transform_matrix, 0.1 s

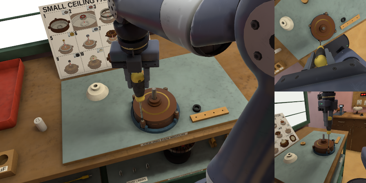R 404 -11 242, 0 0 -100, -58 -82 0, 33. Base. Camera 22 190 674, 61 -31 -73, -53 -84 -8
matrix: 0.818 -0.575 0.005 0.404 -0.575 -0.818 -0.003 -0.011 0.006 -0.001 -1.000 0.242; gripper: 0.033
base: 0.000 0.000 0.000

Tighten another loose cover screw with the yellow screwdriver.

matrix: 0.953 -0.303 0.005 0.404 -0.303 -0.953 -0.002 -0.011 0.005 0.000 -1.000 0.239; gripper: 0.024
